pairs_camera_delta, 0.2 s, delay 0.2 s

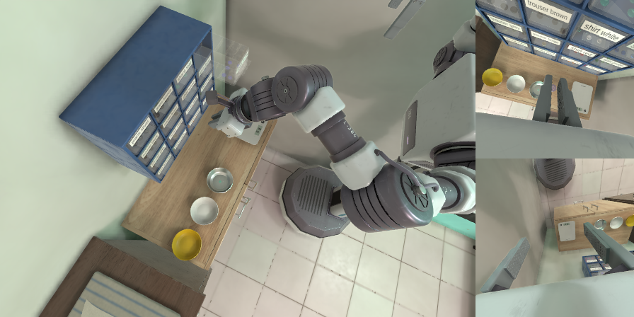R 380 -345 536, -6 35 93, -33 88 -35, 104. L -72 -102 617, -61 7 79, 36 -87 35, 12. Camera 1808, 6 -35 -93

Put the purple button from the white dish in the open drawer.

R: position x=+0 y=+0 z=+0 rotation rx=-0.1 ry=-0.1 rz=+0.0 | L: position x=+15 y=-80 z=-69 rotation rx=-0.2 ry=+0.1 rz=+2.9 grip=-3
